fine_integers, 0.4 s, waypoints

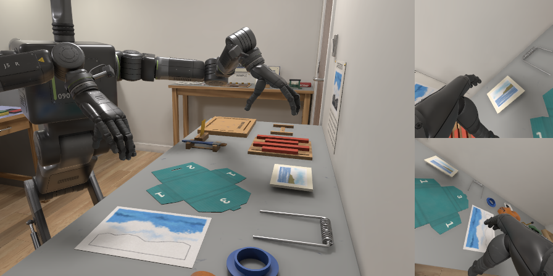R 455 -42 952, 0 0 -100, 94 33 0, 96, tips 15 -12 123, 21 106 124, 4 106 125, -13 107 122, -28 104 102. L 565 400 1002, 0 -1 -100, -90 -43 0, 96, tips 15 22 116, 21 -117 117, 4 -119 118, -13 -120 113, -28 -116 93. Base. Camera 1109 -300 1177, -73 62 -29, 64 77 0
45457,-4177,95225,-18120,-25652,-5,9600,1500,-1207,12305,2111,10567,12423,395,10635,12531,-1254,10673,12161,-2816,10439,10221,56546,40019,100187,26503,-16754,23,9600,1497,2243,11638,2094,-11658,11707,390,-11861,11761,-1253,-11981,11342,-2787,-11601,9332,0,0,0

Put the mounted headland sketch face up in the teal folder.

45436,-4169,95228,-18116,-25653,-4,9600,1492,-1200,12307,2113,10562,12425,393,10631,12533,-1256,10666,12164,-2816,10434,10224,61812,40478,91426,27624,-15019,-37,9600,1492,2440,11536,2090,-11886,11621,389,-11975,11734,-1261,-12026,11311,-2746,-11614,9324,-1,1,0
